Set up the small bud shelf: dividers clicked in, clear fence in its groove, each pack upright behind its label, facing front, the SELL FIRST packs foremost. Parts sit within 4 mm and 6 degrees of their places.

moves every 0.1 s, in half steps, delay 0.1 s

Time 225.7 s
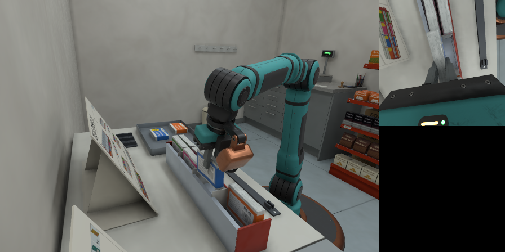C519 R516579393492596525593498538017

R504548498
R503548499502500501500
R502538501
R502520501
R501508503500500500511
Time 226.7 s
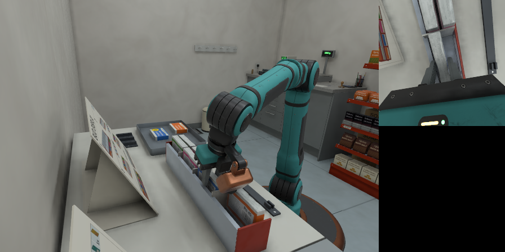C519 R516590392490595530593498538028

hold
R501476503
R501454503
R498430508
R494426517
R481444551
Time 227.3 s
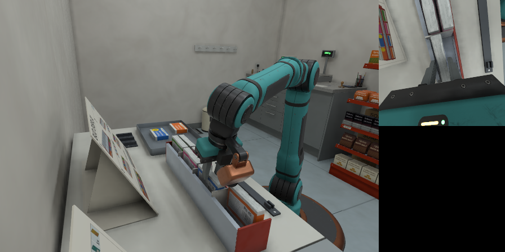C519 R516584392490595530593498538028

R466466587499500502500
R455486618
R452492627501498503540
R450496629502498501540
R452498627502498501540
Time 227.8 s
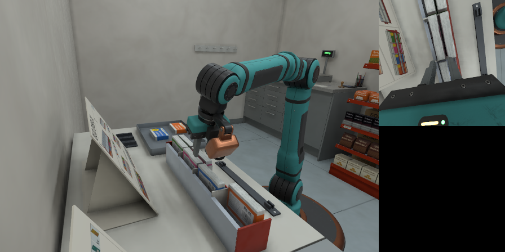C519 R509576411490595529592499538041

R450502629502498501526
R450502629
R450506629
R452508627
R452510627
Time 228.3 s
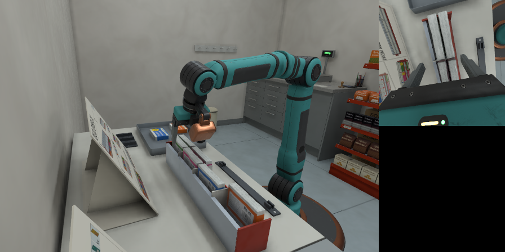C519 R498577439489595529592499539088

R452512627501498503500
R452514627
R452516627
R453518625503500502500
R453518625503498502500
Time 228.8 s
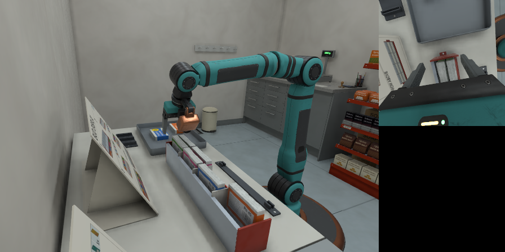C519 R487580468488595529592499540088

R453522625
R453524625
R451526624
R454528624
R454530624502498501500
